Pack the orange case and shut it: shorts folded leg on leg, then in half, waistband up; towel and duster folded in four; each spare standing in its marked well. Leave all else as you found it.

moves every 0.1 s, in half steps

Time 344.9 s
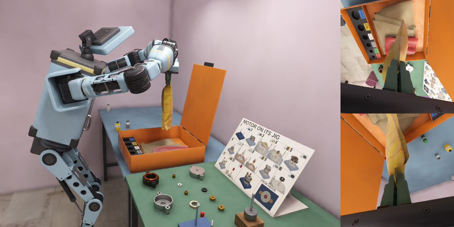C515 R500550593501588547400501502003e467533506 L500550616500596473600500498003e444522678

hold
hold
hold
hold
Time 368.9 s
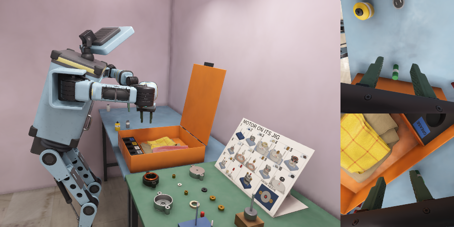C515 R467620622500600509401499513046e472558538 L439618675506598484594500535052e383553736

R471532564493518500500 L464542560
R468536565493518500500 L463544557
R467538566493518500500 L464546555
R469536563493516500500e472514578 L467546550
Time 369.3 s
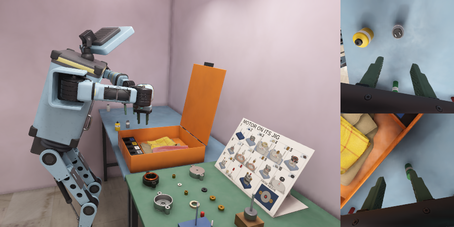C515 R460628636500600503403500526046e467562556 L431628687506599484594500535052e368554738

R474532554493512500500 L472540544
R482524540496510500500 L479532532
R486516529497508501500 L485522522
R492508514 L494510510
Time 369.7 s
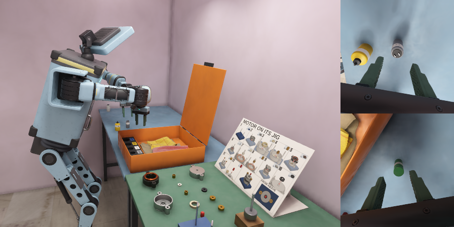C515 R456632644500600499406500533046e462565568 L427634693506599484594500535052e361554737

hold
L500500500
hold
hold
R502504501 L500506500
